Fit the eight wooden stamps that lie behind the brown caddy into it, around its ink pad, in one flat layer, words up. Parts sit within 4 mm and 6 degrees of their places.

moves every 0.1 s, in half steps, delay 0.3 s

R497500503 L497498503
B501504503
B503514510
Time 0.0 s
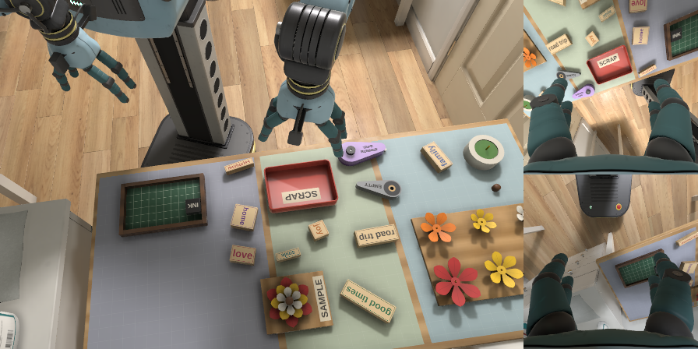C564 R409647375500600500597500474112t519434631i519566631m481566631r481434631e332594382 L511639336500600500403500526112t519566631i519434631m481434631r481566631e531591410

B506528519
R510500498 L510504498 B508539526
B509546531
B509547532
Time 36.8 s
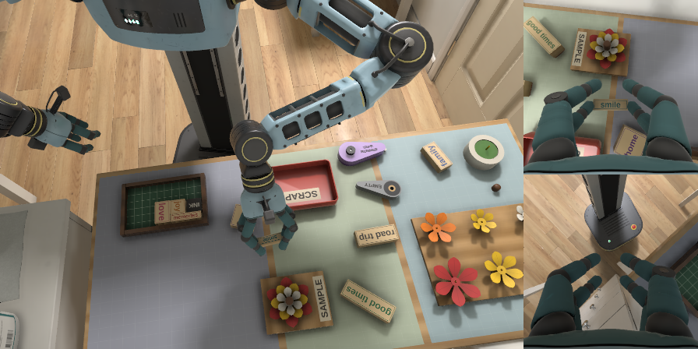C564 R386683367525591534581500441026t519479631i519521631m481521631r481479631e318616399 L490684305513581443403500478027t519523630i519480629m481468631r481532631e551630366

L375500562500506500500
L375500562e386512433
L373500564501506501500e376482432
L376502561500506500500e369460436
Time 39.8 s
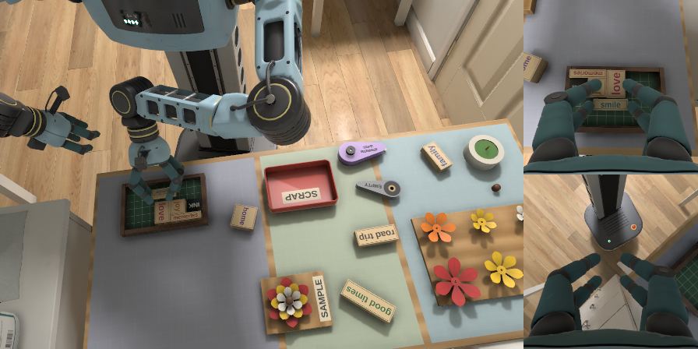C564 R386684367525591534581500441026t519479631i519521631m481521631r481479631e318617399 L435689332508581442401500486026t519523630i519480629m481468631r481532631e501628341

L503512503
L501512501
L503512500
L501514499
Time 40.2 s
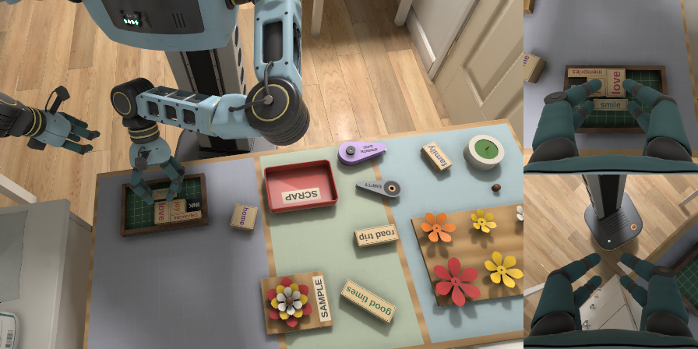C564 R386684367525591534581500441026t519479631i519521631m481521631r481479631e318617399 L434691332508581441401500487026t519523630i519480629m481468631r481532631e501629341

L501514499
L501512499
L503512500
L503512500
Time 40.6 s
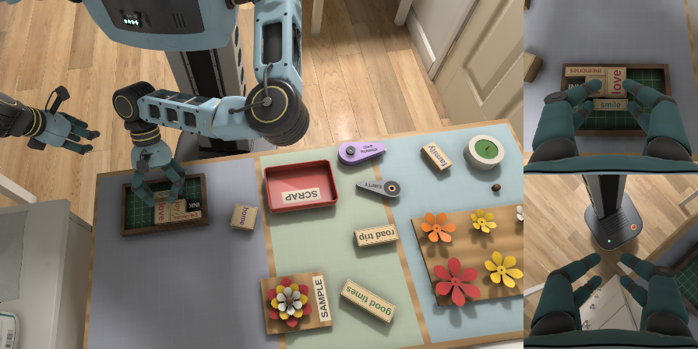C564 R386684367525591534581500441026t519479631i519521631m481521631r481479631e318617399 L434694332508581442401501487026t519523630i519480629m481468631r481532631e501630342

L503508500
hold
hold
hold
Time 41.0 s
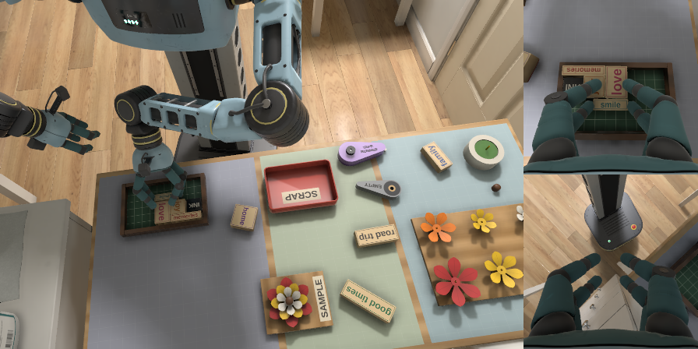C564 R386684367525591534581500441026t519479631i519521631m481521631r481479631e318617399 L434696331508581441401500487026t519523630i519480629m481468631r481532631e500631342

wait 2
Li500499500r500489498
Lt500505500i500494501m500506499r500494499
Lt500512501i500485502m500498500r500502500
Lt500515501i500482502m500494500r500506500
Li500485501m500493500r500507500
Lm500494500r500506500
Lm500497500r500503500
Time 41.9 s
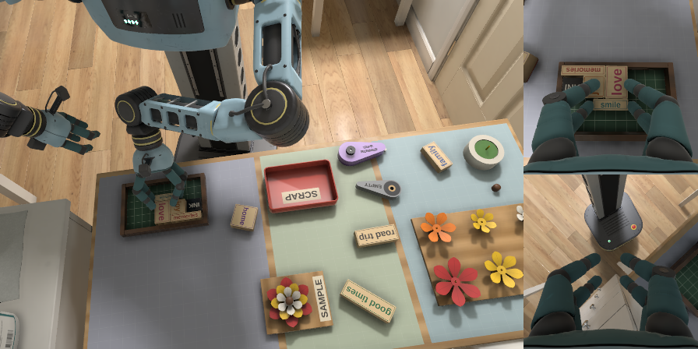C564 R386684367525591534581500441026t519479631i519521631m481521631r481479631e318617399 L435696331508581442401500487041t519530631i519473631m481466631r481533631e501631342

Lt500501500
hold
hold
L501478501t500508500i500492500m500492500r500508500
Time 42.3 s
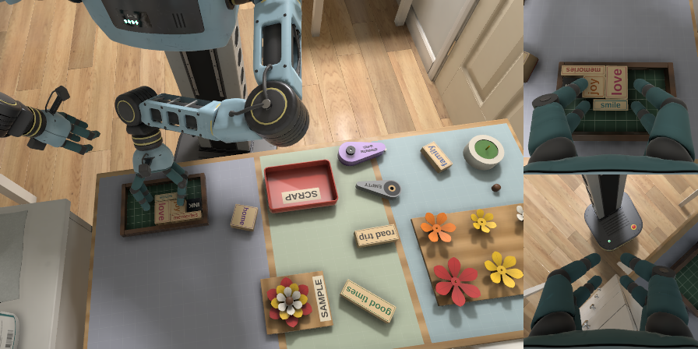C564 R386684367525591534581500441026t519479631i519521631m481521631r481479631e318617399 L435696331508581442401500487061t519539631i519461631m481461631r481539631e501631342

L504456501t500518500i500482500m500483500r500517500
L517448500500498500500
L535454498500492500500r500512500
L565468496501484501500
L592478495503474500500e569482506
L617490494504464501500e584470512
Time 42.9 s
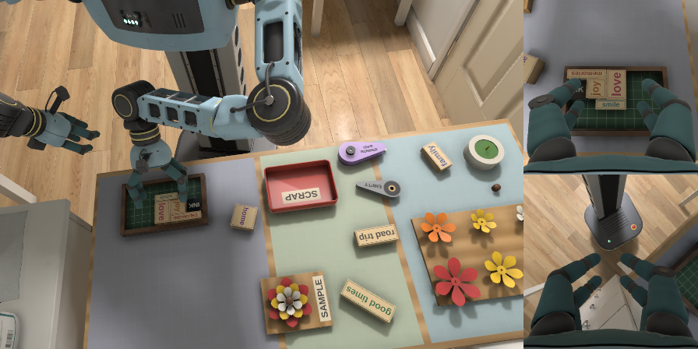C564 R386684367525591534581500441026t519479631i519521631m481521631r481479631e318617399 L436689331508581442401500486092t519555631i519447632m481447631r481553631e504627341

L633496496504456501500m500499500e592470520
L643498500504452501500e606476531
L647500504506452500500e611486544
L649500505506452500500e615490557
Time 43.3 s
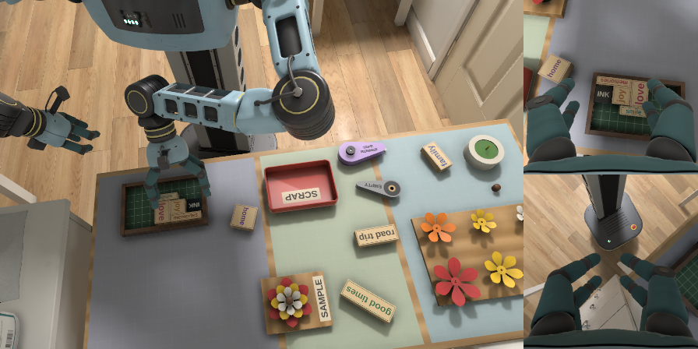C564 R386683367525591534581500441026t519479631i519521631m481521631r481479631e318617399 L452686330517582445404500470097t519556631i519444631m481444631r481557631e518623343

L649500508506452503500e613490571
L647500512506450503500e610492582
L647500515504450501500e601488591
L647500518504450501500
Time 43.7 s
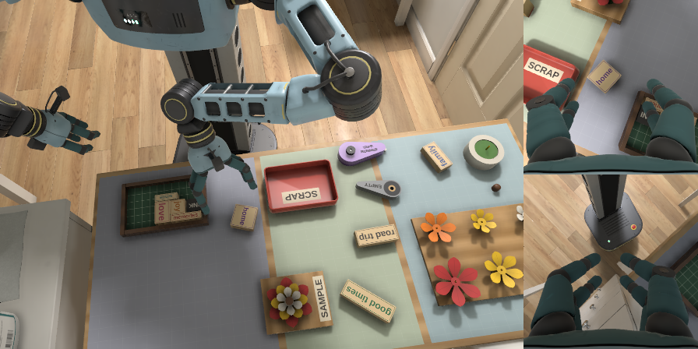C564 R386683367525591534581500441026t519479631i519521631m481521631r481479631e318617399 L478686330530584455417500445097t519556631i519444631m481443631r481557631e538621353

L645502521504452501500
L645502524503452503500
L645500527503452503500
L645500529503450503500
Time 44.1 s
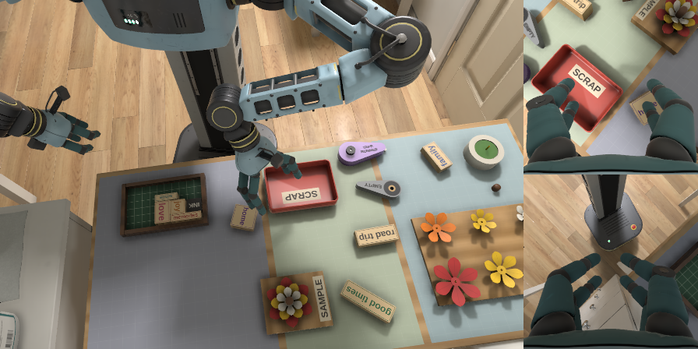C564 R386683367525591534581500441026t519479631i519521631m481521631r481479631e318616399 L504686333539586467437500423097t519556631i519444631m481443631r481557631e556619370

L643500534501452504500
L643500537501452504500
L642500538501452504500
L640500539501452504500
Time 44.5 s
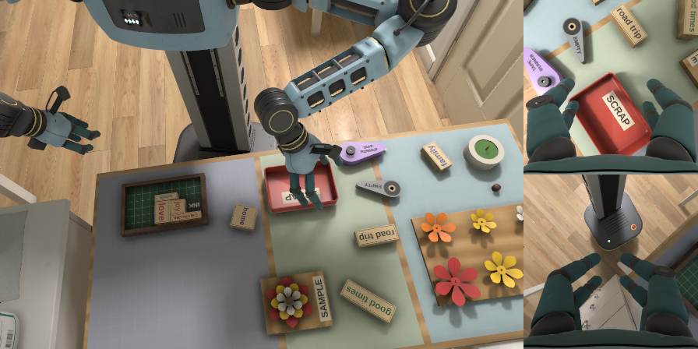C564 R387683367525591534581500441026t519479631i519521631m481521631r481479631e318616399 L530686337544588482462500408097t519556631i519444631m481443631r481557631e566618393

L641500542501452504500e498500585
L639498544500452503500
L638500545500452503500
L636500546499452504500
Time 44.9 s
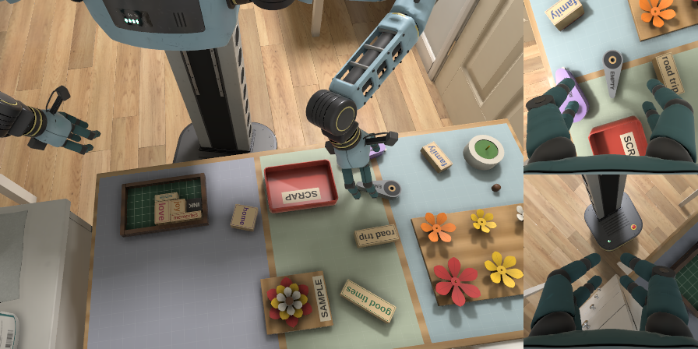C564 R387683367525591534581500441026t519479631i519521631m481521631r481479631e318616399 L555686344544590496490500401097t519556631i519444631m481443631r481557631e568616411

L634504549499452504500e493500538
L619510547497456503500e495506526
L599518541499460501500
L571526530499468501500
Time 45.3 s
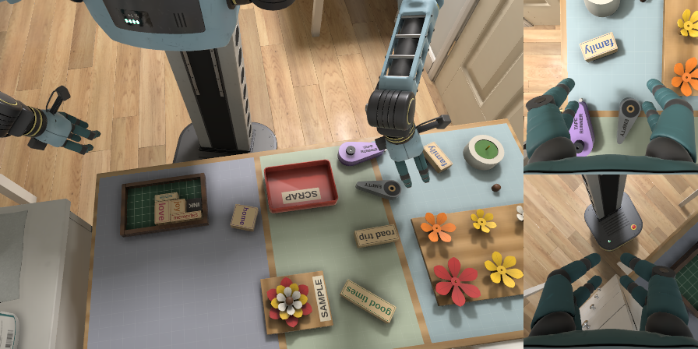C564 R387683367525591534581500441026t519479631i519521631m481521631r481479631e318617399 L579687351540591508519500402097t519556631i519444631m481443631r481557631e567616421

L544530521500476500500
L523522511
hold
hold
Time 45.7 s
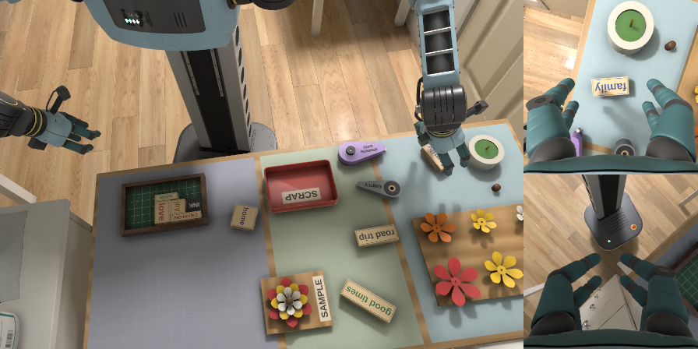C564 R387683367525591534581500441026t519479631i519521631m481521631r481479631e318617399 L595690358535592517542500409097t519556631i519444631m481443631r481557631e567617421

hold
hold
hold
L496500501
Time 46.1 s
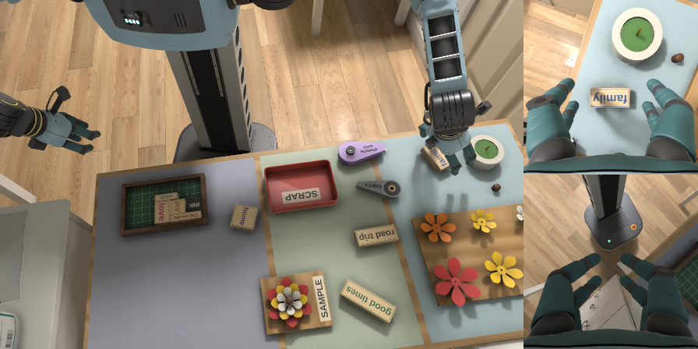C564 R387683367525591534581500441026t519479631i519521631m481521631r481479631e318617399 L597692359535592518545500411097t519556631i519444631m481443631r481557631e567617421

hold
L496498501
hold
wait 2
L500514503499500501500t500488500i500511500m500512500r500489500
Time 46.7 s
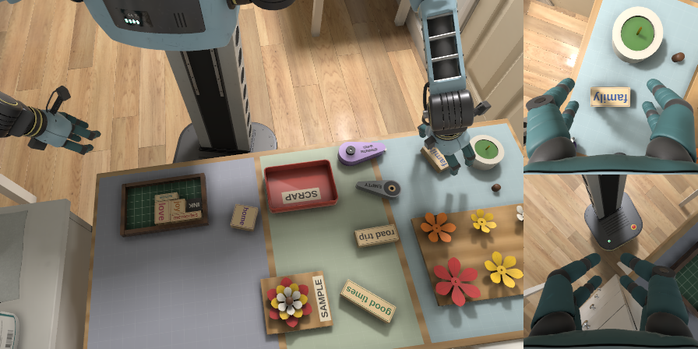C564 R387683367525591534581500441026t519479631i519521631m481521631r481479631e318617399 L597692359535592518545500411097t519556631i519444631m481443631r481557631e567617421

L499528504
L499532504499500501500t500488500i500511500m500511500r500489500
L499526501t500489500i500511500m500511500r500489500
L499518501t500488500i500511500m500511500r500489500
Lt500488500i500511500m500511500r500489500
